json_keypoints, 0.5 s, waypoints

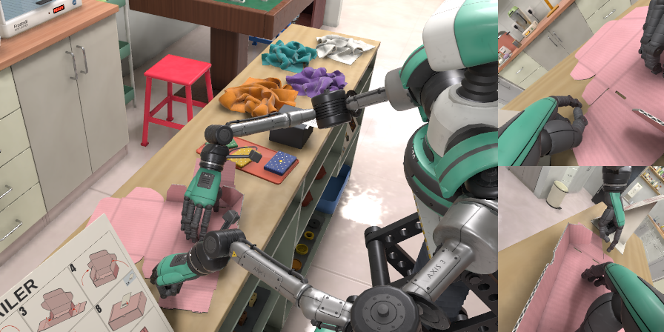R 558 -22 14, 2 3 -100, 18 98 3, 96, tips 15 -14 122, 21 106 124, 4 110 124, -13 107 122, -28 103 103. L 584 203 16, 0 1 -100, -98 18 0, 0, tips 33 -78 95, 29 -110 121, 6 -40 64, -10 -37 59, -22 -38 54. Base. Camera 410 885 873, 5 -80 -59, -99 -10 5
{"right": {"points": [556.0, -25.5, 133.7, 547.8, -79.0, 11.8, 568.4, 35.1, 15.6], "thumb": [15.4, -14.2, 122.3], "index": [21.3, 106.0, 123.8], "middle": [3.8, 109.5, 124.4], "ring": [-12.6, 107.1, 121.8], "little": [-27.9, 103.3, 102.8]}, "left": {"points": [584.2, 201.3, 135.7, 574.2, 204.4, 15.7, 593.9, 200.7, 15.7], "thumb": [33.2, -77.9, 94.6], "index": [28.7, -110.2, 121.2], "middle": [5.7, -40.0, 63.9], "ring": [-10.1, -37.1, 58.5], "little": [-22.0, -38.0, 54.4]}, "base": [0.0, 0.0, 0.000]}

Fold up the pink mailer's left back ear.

{"right": {"points": [557.1, -24.8, 113.7, 546.7, -79.0, -6.7, 566.3, 31.3, -5.8], "thumb": [14.4, -1.2, 125.3], "index": [21.4, 106.0, 123.7], "middle": [3.8, 100.4, 126.6], "ring": [-12.6, 107.5, 122.0], "little": [-28.2, 104.5, 101.5]}, "left": {"points": [588.9, 200.6, 128.6, 578.4, 203.5, 8.7, 598.1, 199.9, 8.5], "index": [29.2, -110.6, 121.0], "middle": [5.7, -40.0, 63.8], "ring": [-10.1, -37.2, 58.3], "little": [-21.2, -37.3, 55.0]}}
